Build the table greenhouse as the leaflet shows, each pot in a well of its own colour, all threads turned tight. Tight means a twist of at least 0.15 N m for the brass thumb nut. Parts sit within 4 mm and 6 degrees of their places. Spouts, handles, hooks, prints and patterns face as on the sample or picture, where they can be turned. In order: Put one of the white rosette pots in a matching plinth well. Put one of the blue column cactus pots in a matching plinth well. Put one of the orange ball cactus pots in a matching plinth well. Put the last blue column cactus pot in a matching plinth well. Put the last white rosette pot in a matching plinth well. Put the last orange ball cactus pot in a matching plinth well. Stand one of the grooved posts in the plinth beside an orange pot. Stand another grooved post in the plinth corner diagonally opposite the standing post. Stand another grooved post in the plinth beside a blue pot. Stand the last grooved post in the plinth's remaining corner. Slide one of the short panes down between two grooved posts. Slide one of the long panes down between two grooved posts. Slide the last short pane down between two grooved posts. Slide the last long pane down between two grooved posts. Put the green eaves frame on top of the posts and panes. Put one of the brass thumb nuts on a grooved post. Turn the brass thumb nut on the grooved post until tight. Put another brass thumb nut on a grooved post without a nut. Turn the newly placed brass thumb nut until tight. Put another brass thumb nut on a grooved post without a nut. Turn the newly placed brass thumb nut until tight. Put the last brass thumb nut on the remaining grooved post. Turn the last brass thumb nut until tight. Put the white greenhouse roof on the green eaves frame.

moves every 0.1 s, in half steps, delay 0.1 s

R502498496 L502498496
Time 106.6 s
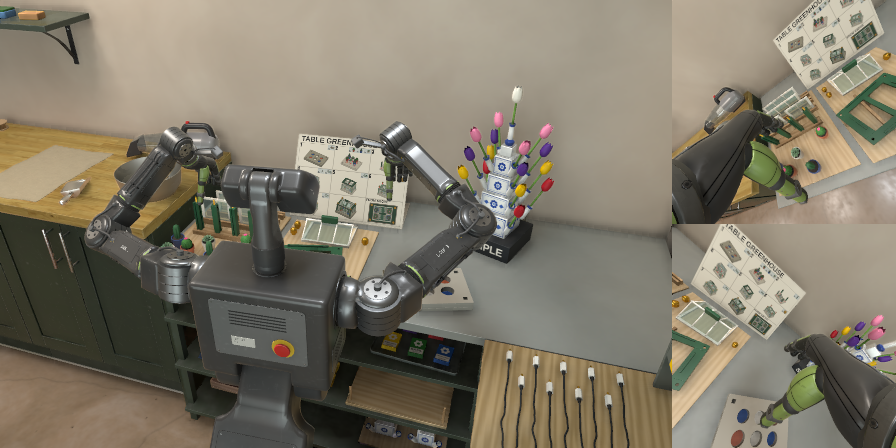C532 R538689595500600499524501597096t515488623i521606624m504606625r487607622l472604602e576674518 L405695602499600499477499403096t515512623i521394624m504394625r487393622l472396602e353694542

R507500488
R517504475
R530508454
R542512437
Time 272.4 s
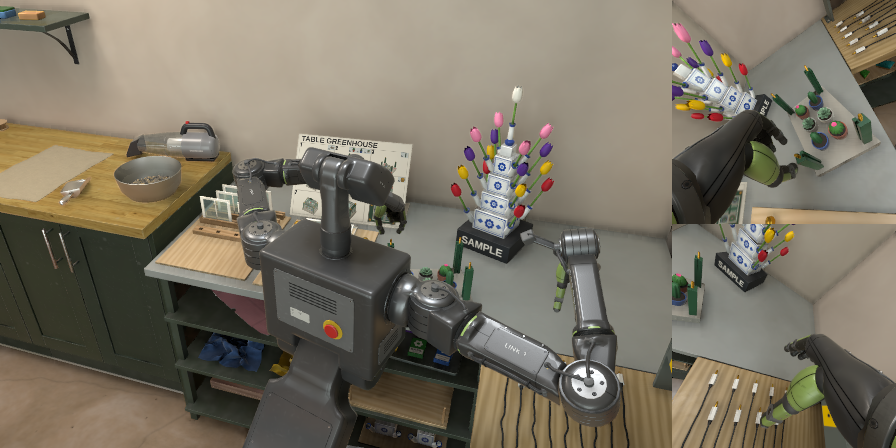C532 R628705496499600500555501584096t515488623i521606624m504606625r487607622l472604602e603685407 L536722589501600500400501498020t515477625i515429625m506457574r490460566l479461560e436682599

hold
Lt500502500i500497501m500500502
Lt500511501i501487502m499500516
Lt500524501i503476501m498482538
Lt500530498i507472498m498449546
Lt500524497i504481497m499444533
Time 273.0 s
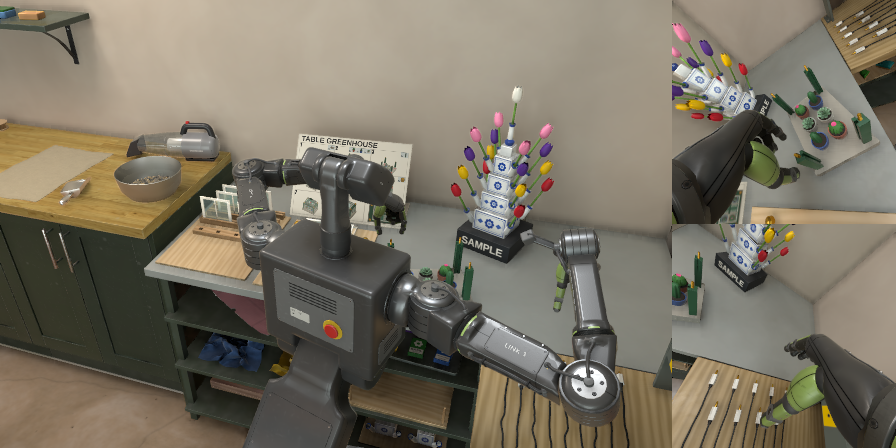C532 R628705496499600500555501584096t515488623i521606624m504606625r487607622l472604602e603685407 L536722589501600500400501498039t515488626i516415627m505455594r490460566l479461560e436682599

Li505489498m502459512
Lm502480500
hold
L497498501t500497501i501504501m501502499
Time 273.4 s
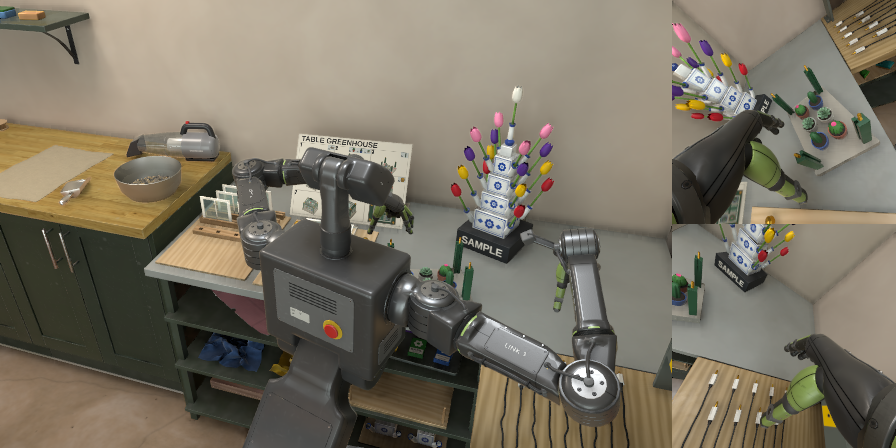C532 R628705496499600500555501584096t515488623i521606624m504606625r487607622l472604602e603685407 L536722589501600500400501498096t515512623i523395625m506396626r490460566l479461560e436682599

L487500510500496500500t500488502i500512501m500512500
L471502522500492500500t500489501m500512500
L451502538500486500500t500488500i500507499m500512500
L436502549500480500500t500491500i501507499m500512500
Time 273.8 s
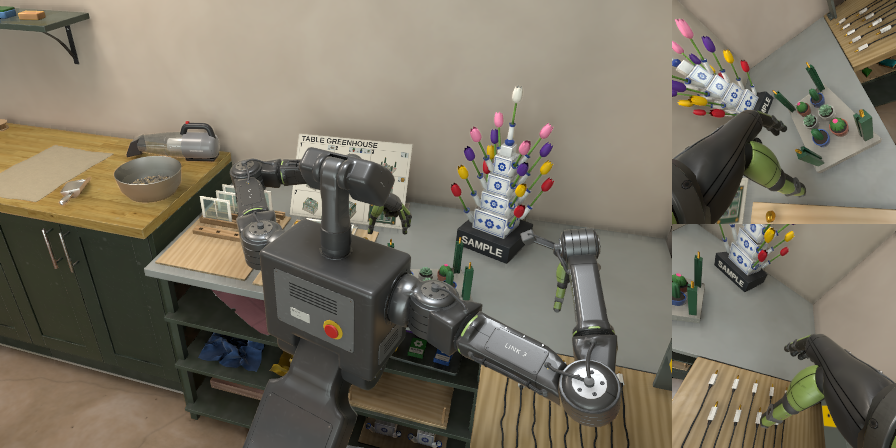C532 R628705496499600500555501584096t515488623i521606624m504606625r487607622l472604602e603685407 L534723592501600500400501495082t515502625i523407627m506405625r490460566l479461560e434682598

L423504558500474500500t500488500i500509500m500512500
L417506562500472500500t500488500i500511500m500512500
L414506564499472502500t500490500i500511500m500512500
L412504563501472503500t500490500i500511500m500512500e433500463
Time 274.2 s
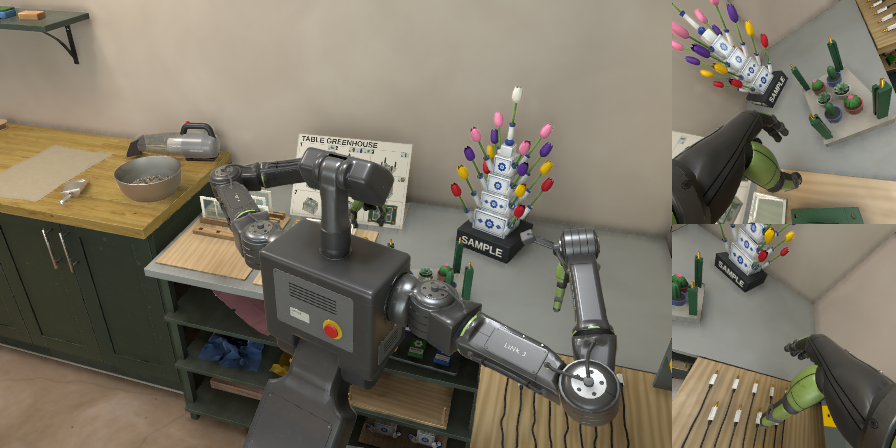C532 R628705496499600500555501584096t515488623i521606624m504606625r487607622l472604602e603685407 L518724604501600500403501477056t515489625i523417626m506420625r490460566l479461560e419684593

L411506562501470503500t500490500i500512500m500512500e437498460
L411506560500470500500t500490500i500513500m500505500
L409506561500472500500t500490500i500507500m500505500
L407504560500472500500t500499499i500503499
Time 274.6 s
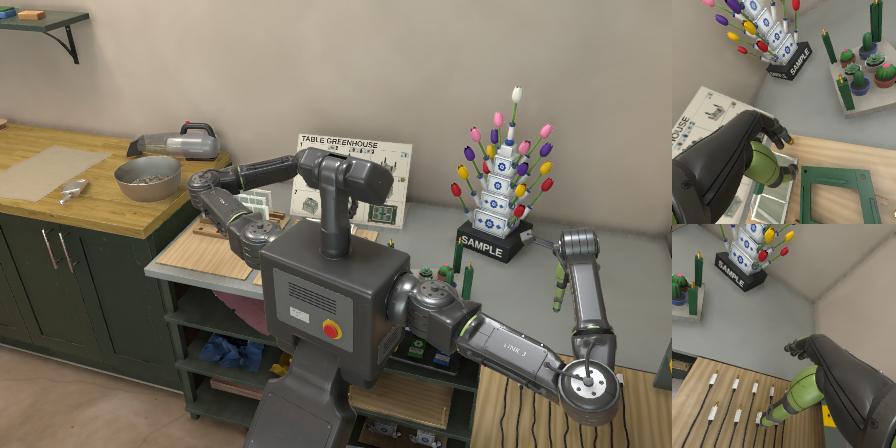C532 R628705496499600500555501584096t515488623i521606624m504606625r487607622l472604602e603685407 L497726619500600500411501454027t515476625i524434626m506434625r490460566l479461560e403685582

L408506557500472500500t501486496i499508497m500510497r500499498l500500498
L408506557499470502500t500497499i500502499m500502499r500499500l501500500
L407504556499470502500t502483495i499508498m500506497r500500499l500500499
L407504554500472500500t503474489i498513496m499511495r500500497l501499498
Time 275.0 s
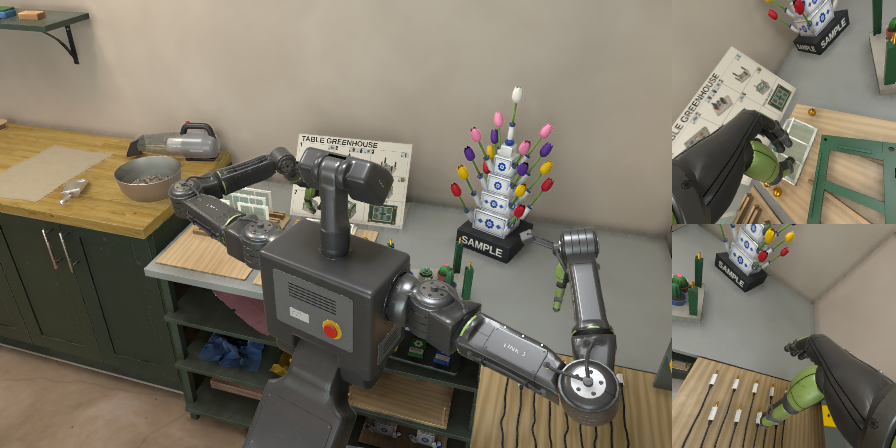C532 R628705496500600500555500584096t515488623i521606624m504606625r487607622l472604602e603685407 L477727631500600500423500436012t515467623i523439624m506440624r490459565l479461559e394686574

L404506553502472501500t499505502i501497501m500497501r500500501l500500501
L405506551502472501500m501493504
L405506551500470500500t499515505i501493502l500500502
L405506549500472500500
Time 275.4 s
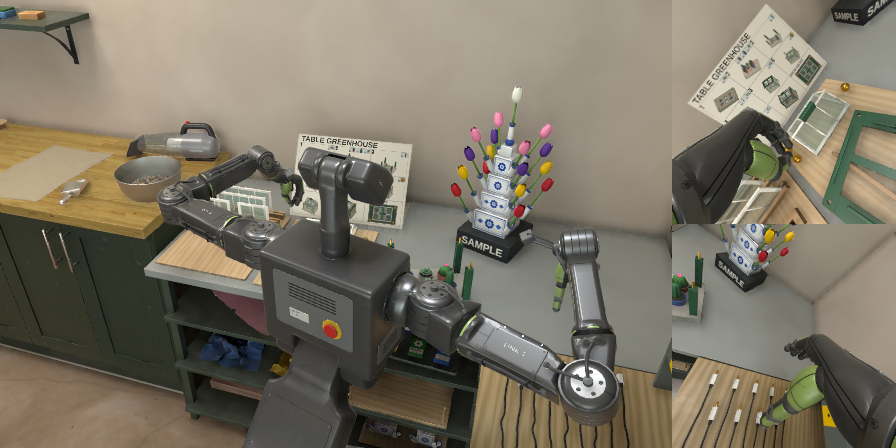C532 R628705496500600500555500584096t515488623i521606624m504606625r487607622l472604602e603685407 L458728641500600500437500423009t515464623i524440624m506440624r490460566l479461559e390687569

L403506548499472502500m500499500
L404508546499472502500
L408512541500472500500
L420516535500476500500
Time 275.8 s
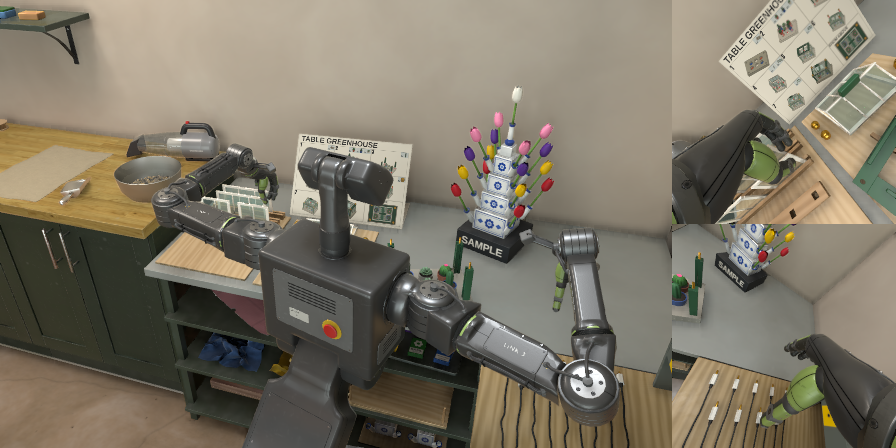C532 R628705496500600500555500584096t515488623i521606624m504606625r487607622l472604602e603685407 L437730652500600499455499411017t515469624i524437625m507437625r490459566l479461560e388687566

L438522528500482500500
L460526518501488503500
L481518509501494503500
hold
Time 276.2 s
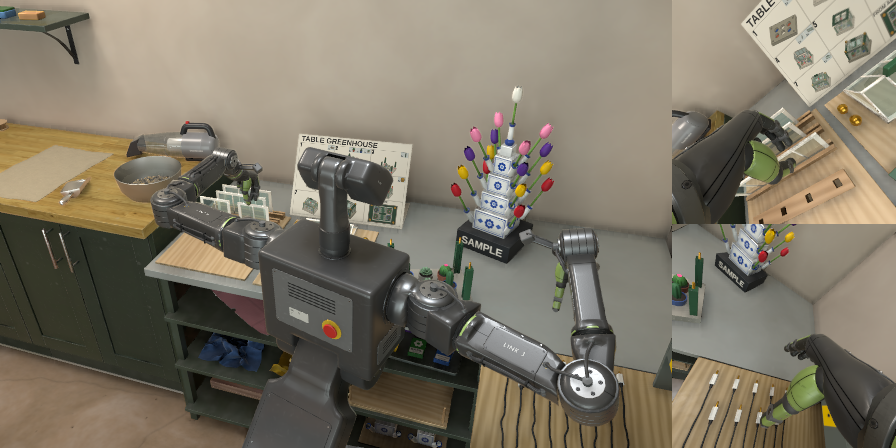C532 R627705496500600500555500584096t515488623i521606624m504606625r487607622l472604602e603685407 L423735658499600499468499405017t515469624i524437625m507437625r490459566l479461560e388687565

hold
hold
hold
hold
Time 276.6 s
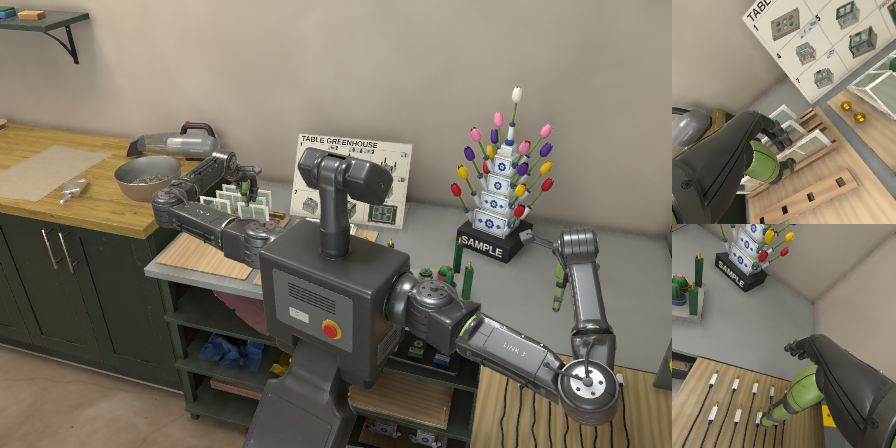C532 R628705496500600500555500584096t515488623i521606624m504606625r487607622l472604602e603685407 L422736658499600500468499405017t515469624i524437625m507437625r490459566l479461560e388687565

L503498499
L504498500
L504498500
hold
hold
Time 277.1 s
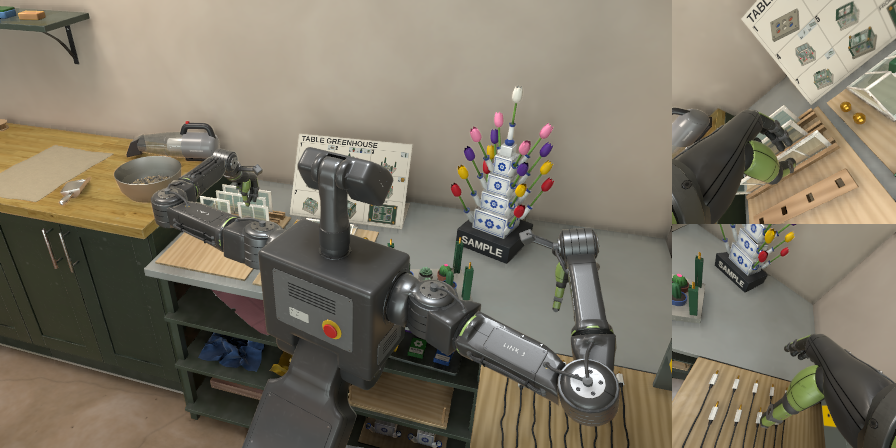C532 R628705496500600500555500584096t515488623i521606624m504606625r487607622l472604602e603685407 L423736658499600500468499405017t515469624i524437625m507437625r490459566l479461560e388687566

L507510509501498498500
L510524517501496498500
L508532512
L504532506
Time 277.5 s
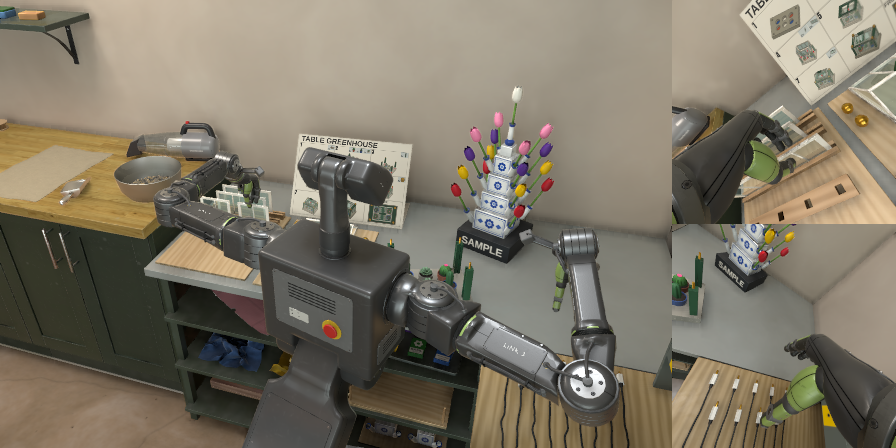C532 R628705496500600500555501584096t515488623i521606624m504606625r487607622l472604602e603685407 L424740661500600500470500405017t515469624i524437625m507437625r490459566l479461560e389687568

L502520501
hold
hold
hold
Lt500496500i500504500m500505500
